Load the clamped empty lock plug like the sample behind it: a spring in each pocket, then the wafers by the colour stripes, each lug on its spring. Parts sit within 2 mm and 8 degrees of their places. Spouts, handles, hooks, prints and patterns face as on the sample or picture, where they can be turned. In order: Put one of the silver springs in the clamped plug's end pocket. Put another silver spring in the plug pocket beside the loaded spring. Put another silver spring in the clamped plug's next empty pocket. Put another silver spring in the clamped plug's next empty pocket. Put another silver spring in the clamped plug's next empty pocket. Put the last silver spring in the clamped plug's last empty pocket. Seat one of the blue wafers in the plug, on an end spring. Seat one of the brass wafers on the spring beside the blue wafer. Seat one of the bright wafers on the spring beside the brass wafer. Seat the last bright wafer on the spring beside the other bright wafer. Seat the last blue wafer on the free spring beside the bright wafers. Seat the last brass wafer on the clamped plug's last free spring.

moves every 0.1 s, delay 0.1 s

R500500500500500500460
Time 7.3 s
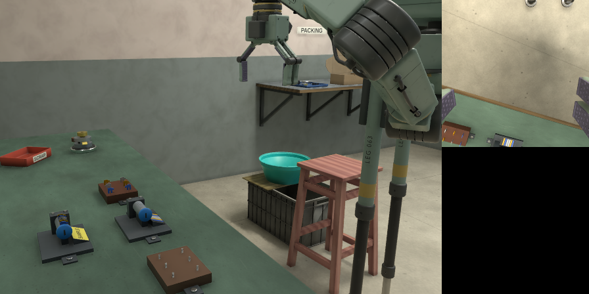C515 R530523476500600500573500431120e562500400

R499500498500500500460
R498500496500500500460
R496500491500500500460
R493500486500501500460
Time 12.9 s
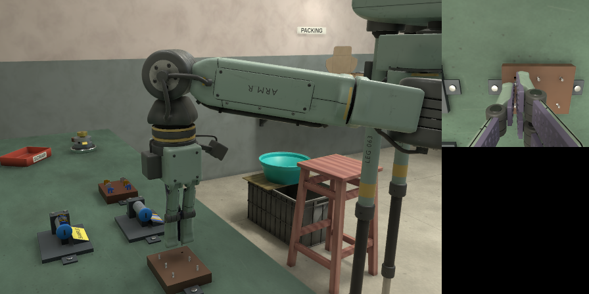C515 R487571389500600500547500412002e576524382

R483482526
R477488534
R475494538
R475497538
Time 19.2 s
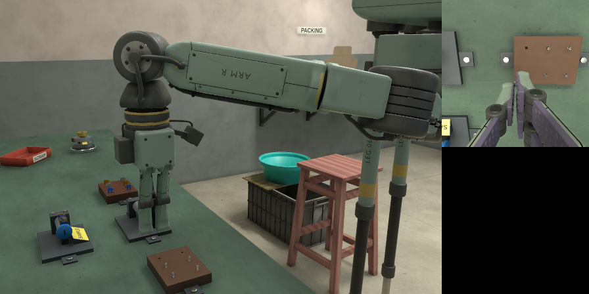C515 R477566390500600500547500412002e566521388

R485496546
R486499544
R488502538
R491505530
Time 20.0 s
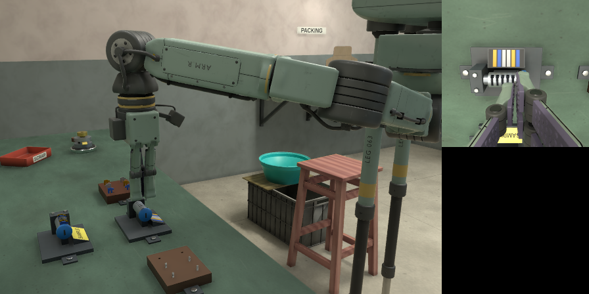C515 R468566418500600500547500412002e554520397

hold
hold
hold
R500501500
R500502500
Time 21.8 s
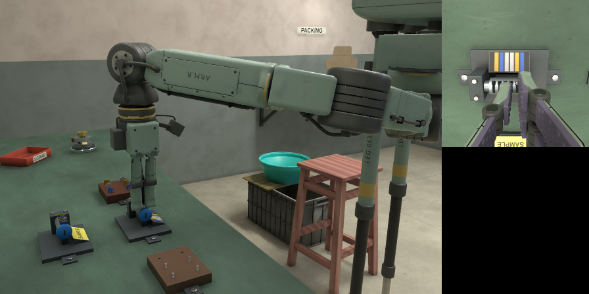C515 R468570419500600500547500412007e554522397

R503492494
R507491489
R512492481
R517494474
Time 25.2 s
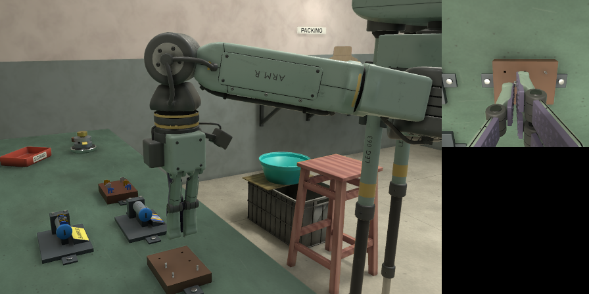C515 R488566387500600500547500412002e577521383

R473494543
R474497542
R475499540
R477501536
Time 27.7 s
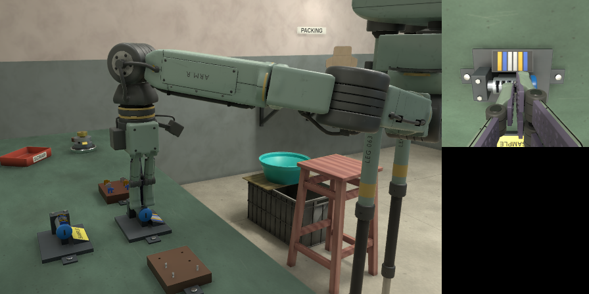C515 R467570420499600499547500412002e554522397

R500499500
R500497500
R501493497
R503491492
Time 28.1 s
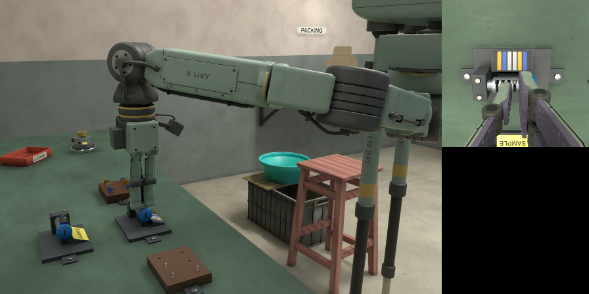C515 R467570420499600499547500412008e554521397

R506492484
R508494476
R511496469
R513498464
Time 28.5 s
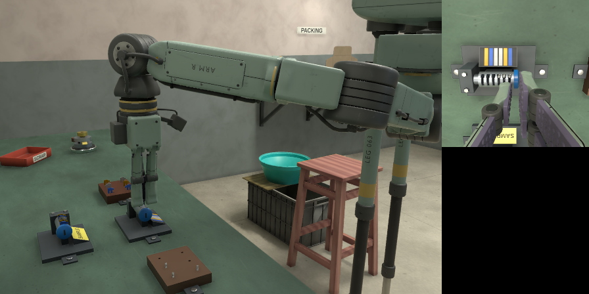C515 R469566414499600499547500412008e557520395

R515500458501500499500
R517502455
R517505455
R516507457
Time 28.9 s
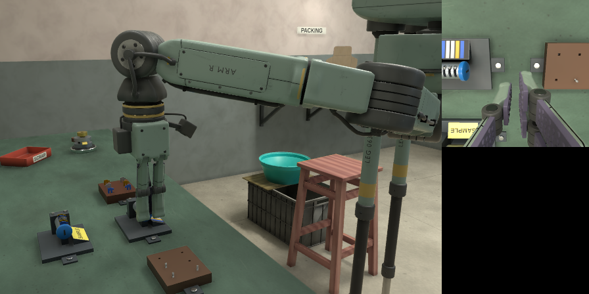C515 R475566397500600500547500412008e564521389

R513509463
R511512469
R507515480
R504517489
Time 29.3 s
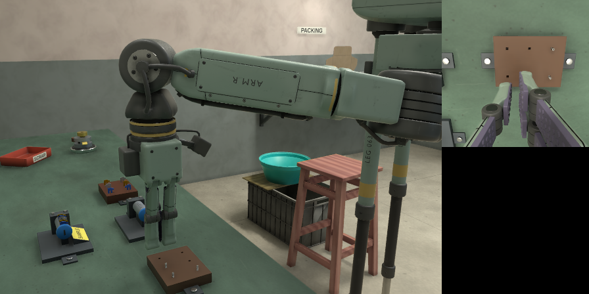C515 R481570381500600500547500412008e570523385

R501514497
R500510499
R500506500
R500504500
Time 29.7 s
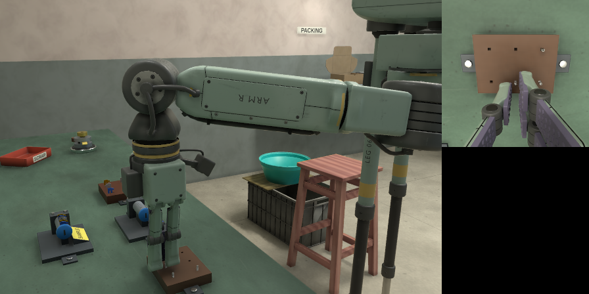C515 R482576378500600500547500412008e572526384

hold
hold
R500500500500500500492
hold
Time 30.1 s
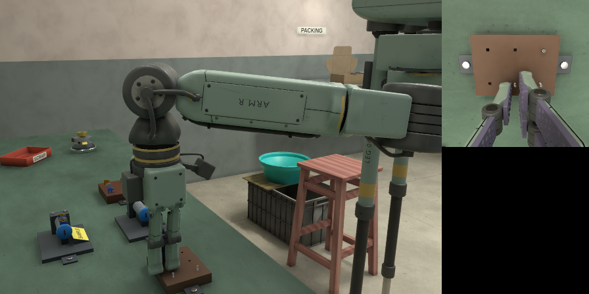C515 R482577378500600500547500412008e572526384

hold
hold
hold
hold
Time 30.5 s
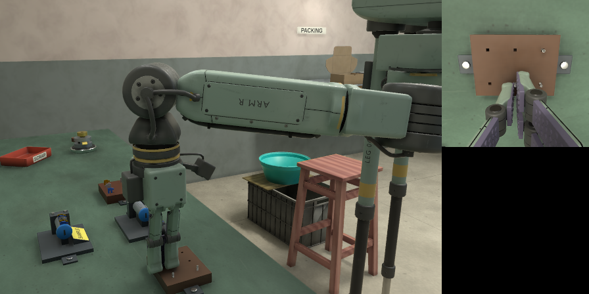C515 R482577378500600500547500412002e572526384

hold
R500498500
R500495500
R500490500
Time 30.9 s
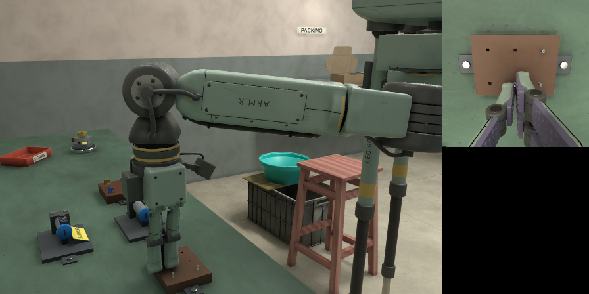C515 R482576378500600500547500412002e572526384

R500484500
R498480505
R495478513
R491482525
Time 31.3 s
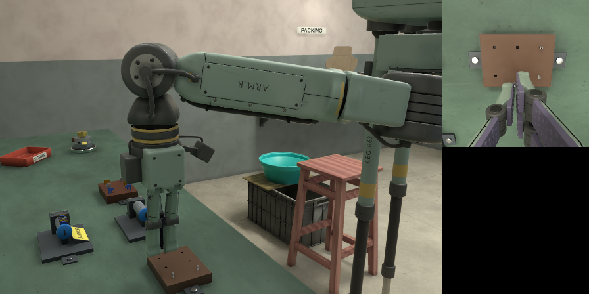C515 R482569379500600500547500412002e571523385

R487486536
R484490545
R482494548
R482497548
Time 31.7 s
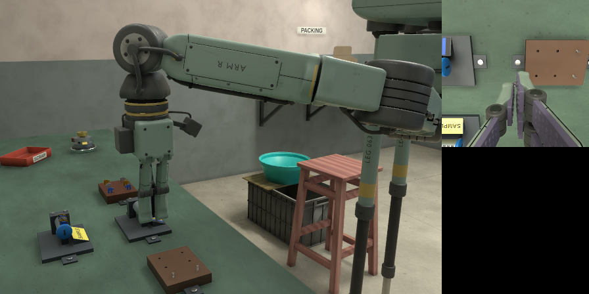C515 R476564395500600500547500412002e566519389

R483499546
R485501541
R487503536
R490505528
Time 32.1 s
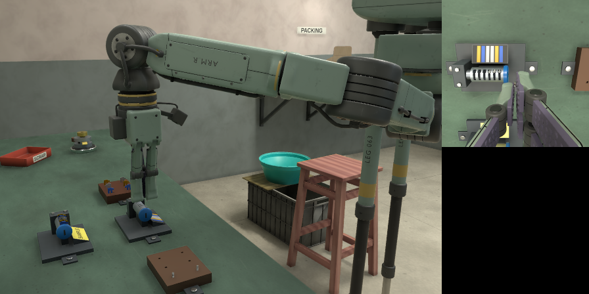C515 R469564414500600500547500412002e557519395

R492507521
R495508513
R498508505
R500505501
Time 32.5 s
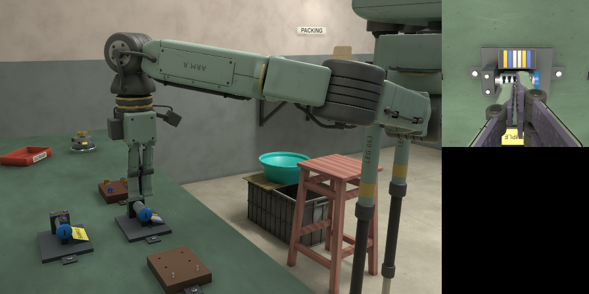C515 R466566421500600500547500412002e553520399

hold
hold
R500501500
R500502500
R500503500499500499500
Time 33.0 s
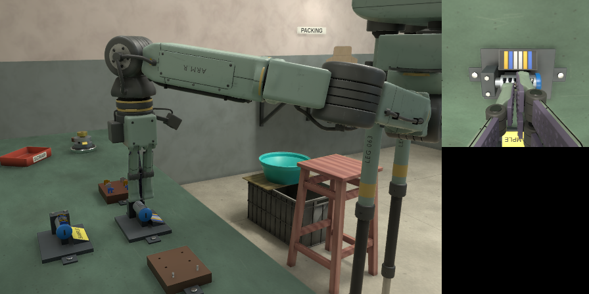C515 R466568422500600500547500412002e553520399

R500504500
R500504500
R500505500
R500505500
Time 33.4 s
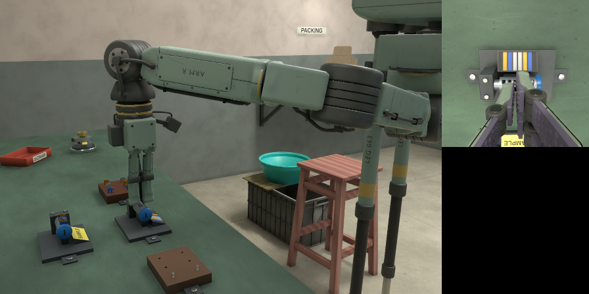C515 R466569421501600499547499412002e552521399

hold
hold
R500500500500500500510
R500500500500500500503
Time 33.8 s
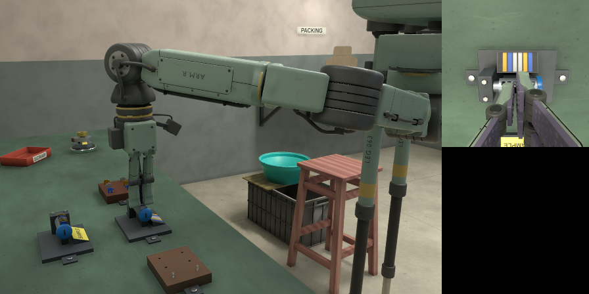C515 R466570421501600499547499412002e552521399

hold
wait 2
R500499500
R500496500
R502493496
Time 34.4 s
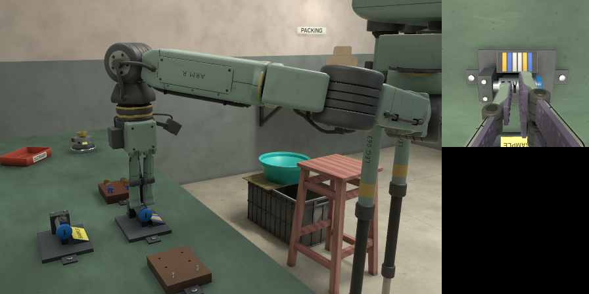C515 R466570421501600499547499412008e552521399

R506491490
R511492481
R516495474
R520497467
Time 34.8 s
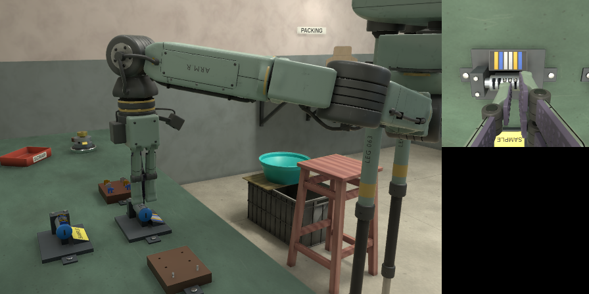C515 R469567417501600499547499412008e555520397

R524498461
R527499456501500500500
R529502453
R528504453
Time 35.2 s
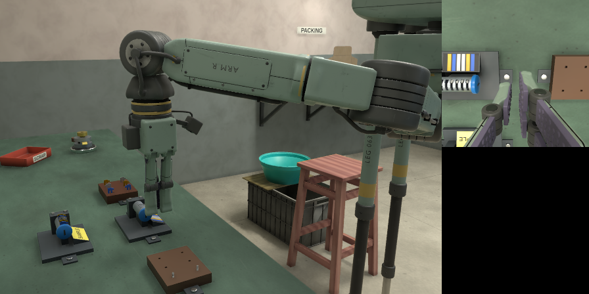C515 R478566402500600500547499412008e566520388

R527506455
R524509461
R520511467
R514514477500500500500
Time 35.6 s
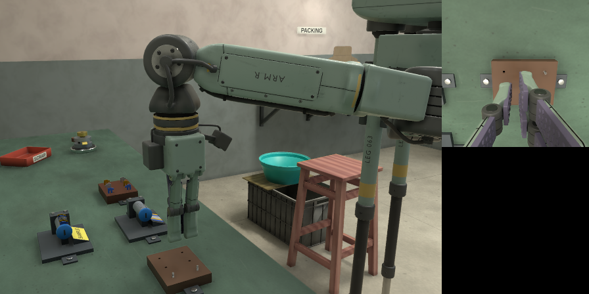C515 R490568383500600500547500412008e579522382

R508517486
R503516494
R501511498e502509498
R501507500
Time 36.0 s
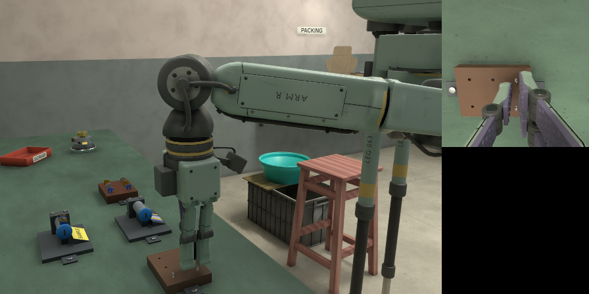C515 R494575376500600500547500412008e583525379

R500504500
hold
hold
R500500500500500500492
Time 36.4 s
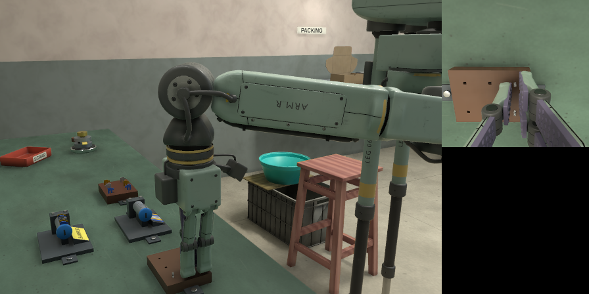C515 R494577376500600500547500412008e583527379

hold
hold
hold
hold
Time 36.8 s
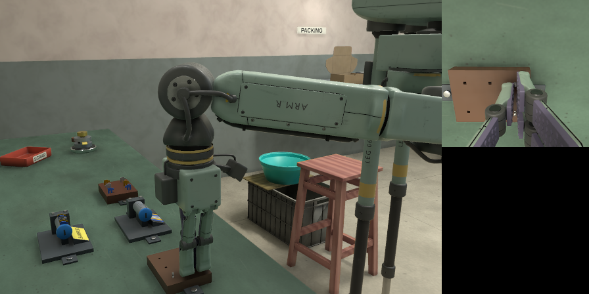C515 R494577376500600500547500412002e583527379

hold
hold
R500498500
R500496500
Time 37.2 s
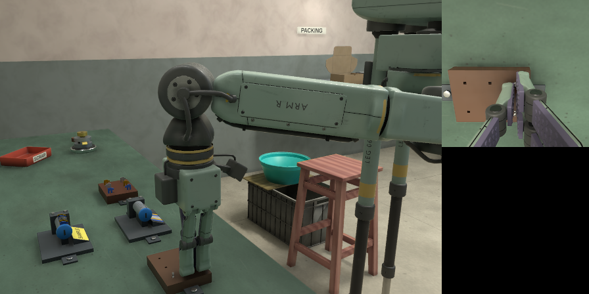C515 R494577376500600500547500412002e583527379

R500491500
R500485500
R497481504
R493479511
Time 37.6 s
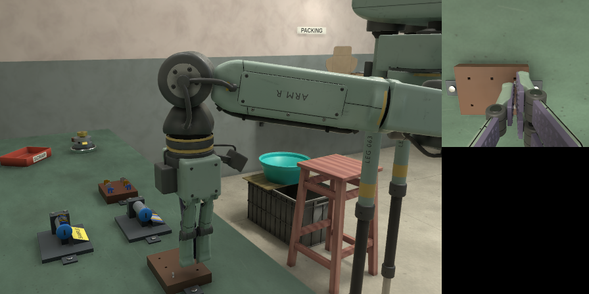C515 R494572376500600500547500412002e583525379

R488482521
R482486530
R477491537
R474493543
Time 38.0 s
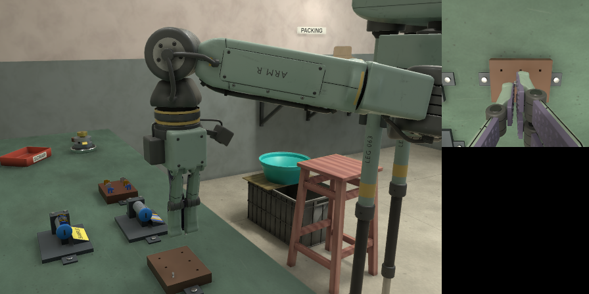C515 R488565386500600500547500412002e578521382

R473495544
R473498544
R474500543
R476501540
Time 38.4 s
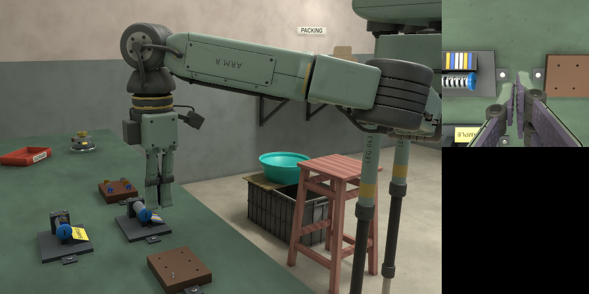C515 R476563405501600500547500412002e565519389

R478502535
R481503531
R486505523
R490506517
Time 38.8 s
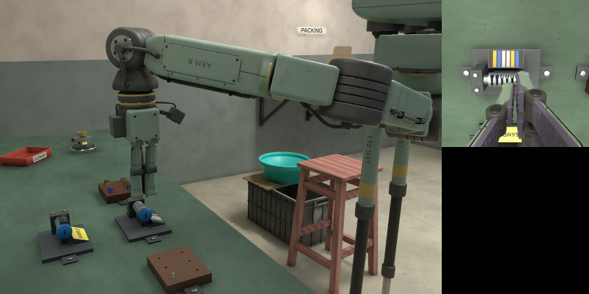C515 R468564419501600500547500412002e555519397

R493507510
R497507505
R500505501
hold
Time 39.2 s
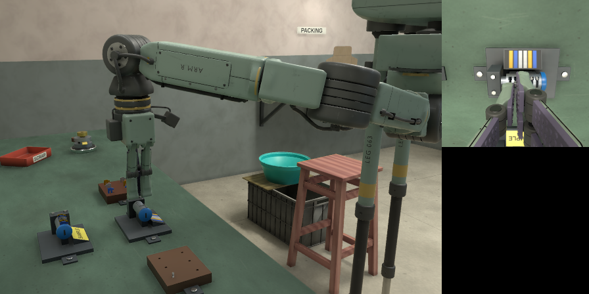C515 R465567423500600500547500412002e551521400

hold
R500500500
hold
R500501500
R500502500499500501500
R500504500
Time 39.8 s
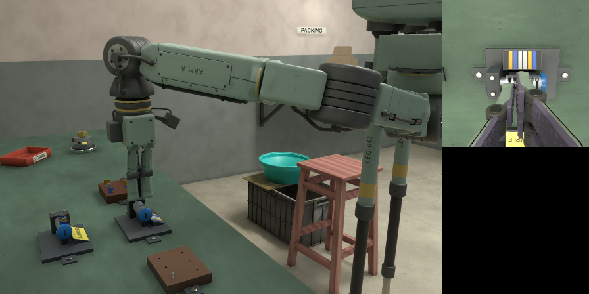C515 R465568423500600500547500412002e552521400

R500505500
R500505500
R500505500
R500504500
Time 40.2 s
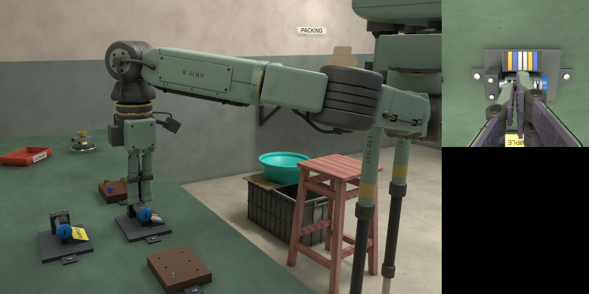C515 R465570423499600499547500412002e552522399

hold
hold
R500500500500500500510
R500500500500500500503
hold
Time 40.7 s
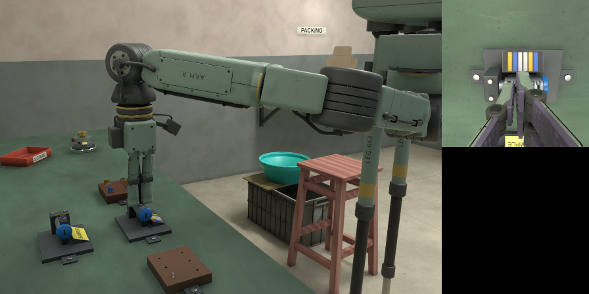C515 R466570423499600499547500412002e552522399

R500497500
R500494499
R503492492
R506492484
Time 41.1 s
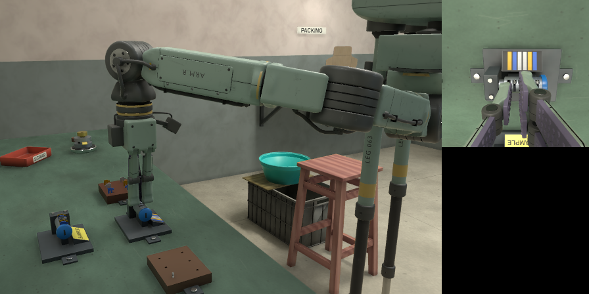C515 R466569423499600499547500412008e552521399

R510494474
R513495466
R516497460
R518499454
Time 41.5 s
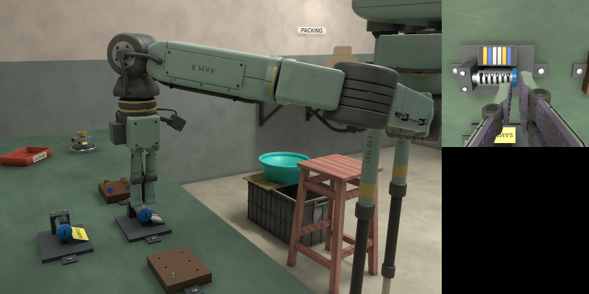C515 R469566413499600499547500412008e557520395

R520501449500500499500
R520503449
R520505449
R518507453500500500500
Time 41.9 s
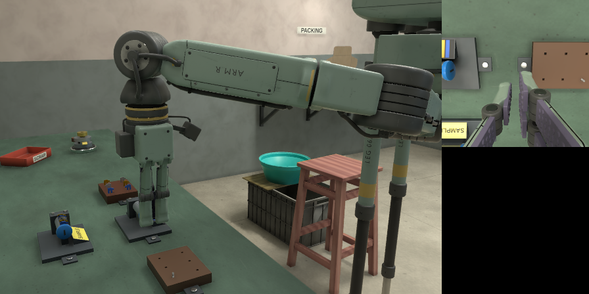C515 R477566392500600500547500412008e567521388

R516509460
R513512467
R509516478
R504517489
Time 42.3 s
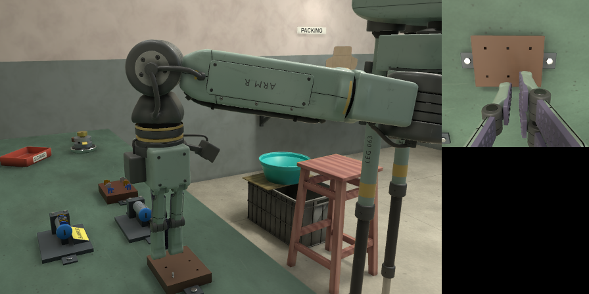C515 R484570375500600500547500412008e573523384

R501514496
R500509499
R500505501
R500503501
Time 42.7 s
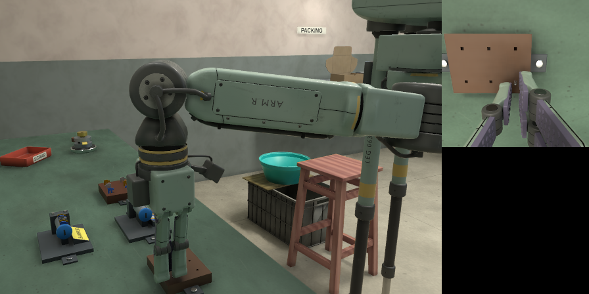C515 R485576372500600500547500412008e575526383

hold
R500500500
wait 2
R500500500500500500492
hold
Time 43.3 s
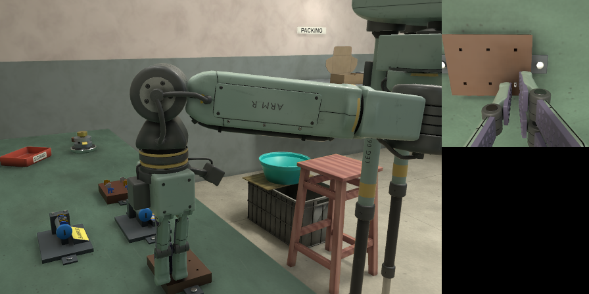C515 R486577372500600500547500412008e575527382

hold
hold
hold
hold
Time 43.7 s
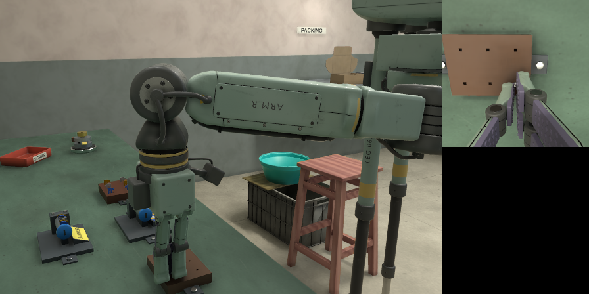C515 R486577372500600500547500412002e575527382

R500499500
R500497500
R500493500
R500487500
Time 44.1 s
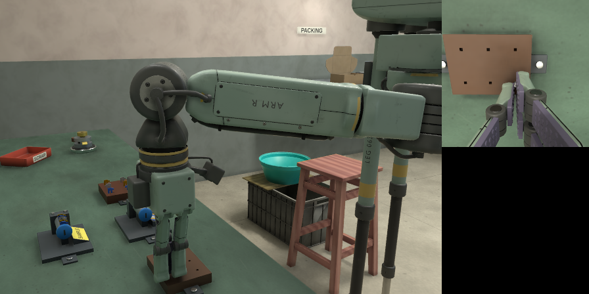C515 R486576372500600500547500412002e575526382

R499483502
R496480509
R493480518
R489484529
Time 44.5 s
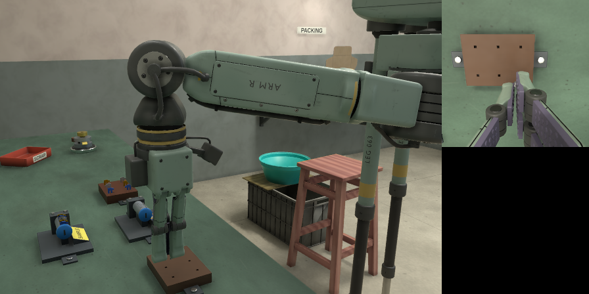C515 R484568374500600500547500412002e574523384

R485489538
R482493544
R481495549
R481497550
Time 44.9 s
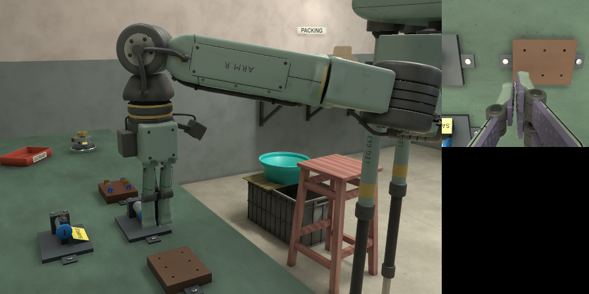C515 R478564391500600499547499412002e568520388

R480499550
R481500547
R483501542
R486502536
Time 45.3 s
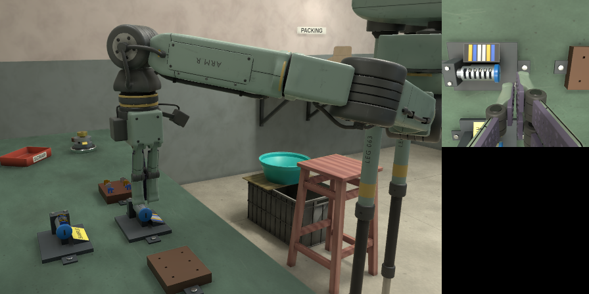C515 R470564411500600499547499412002e558519394

R487504531
R490506524
R493507517
R497507508
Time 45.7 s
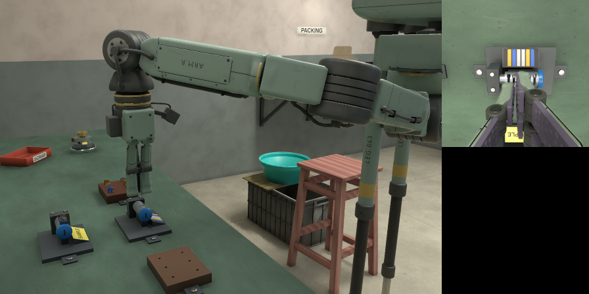C515 R465565423500600500547500412002e552519400

R499507503
hold
hold
hold
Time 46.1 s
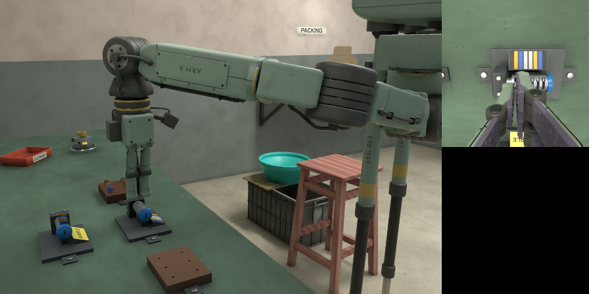C515 R465568425500600500547500412002e551520401

hold
R500502499
R500503499
R501505500501500501500
R500505500
R500504500500500500500
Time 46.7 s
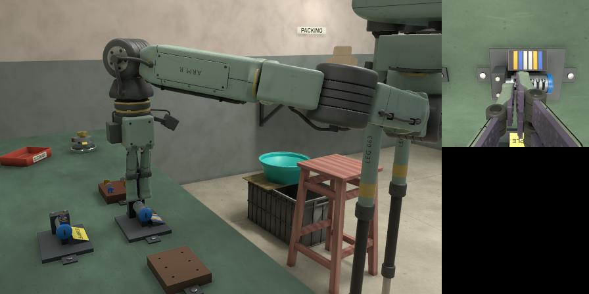C515 R465569424499600500547500412002e551521400

R500504500
hold
hold
R500500500500500500510
